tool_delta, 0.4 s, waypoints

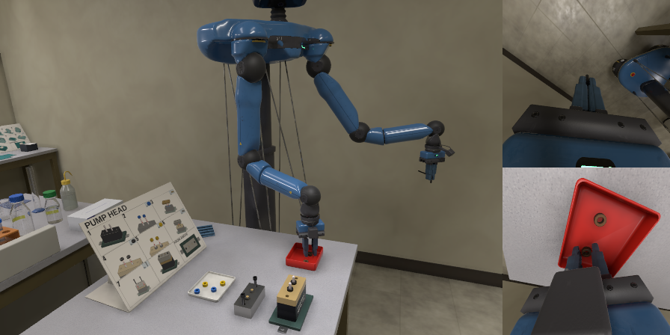R 192 641 1115, 0 100 0, -99 0 -11, 23. L 808 482 1470, 0 100 0, -98 0 -18, 5. Base. Camera 659, -1 26 96, 100 4 0

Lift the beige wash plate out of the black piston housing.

R501500474 L500500500500500500495 B500500500
